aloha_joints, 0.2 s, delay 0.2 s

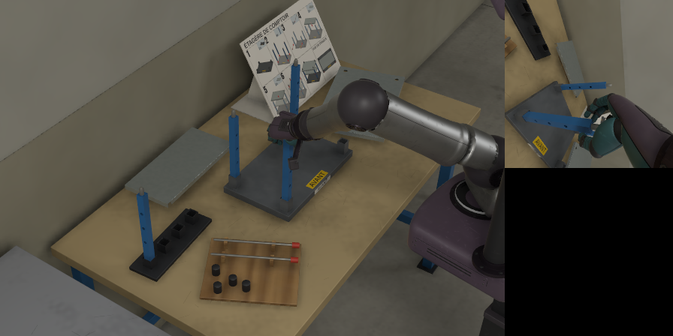R joints -53 58 -51 107 -13 -8 16, 607 22 267, 18 -59 -79, 96 29 0, 30, tips 17 28 123, 23 74 125, 4 72 124, -9 40 66, -21 39 60. Torso joints 832. Base. Camera -482 1318 1564, 53 -56 -63, -73 -69 0
[-0.924, 1.018, -0.898, 1.865, -0.219, -0.135, 0.288, 0.32, 0.017, 0.028, 0.123, 0.023, 0.074, 0.125, 0.004, 0.072, 0.124, -0.009, 0.040, 0.066, -0.021, 0.039, 0.060, 0.832, 0.000, 0.000, 0.000]

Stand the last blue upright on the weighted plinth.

[-0.938, 0.912, -0.909, 1.875, -0.259, -0.068, 0.254, 0.38, 0.015, 0.021, 0.124, 0.023, 0.073, 0.125, 0.006, 0.073, 0.125, -0.009, 0.040, 0.067, -0.021, 0.039, 0.060, 0.832, 0.000, 0.000, 0.000]
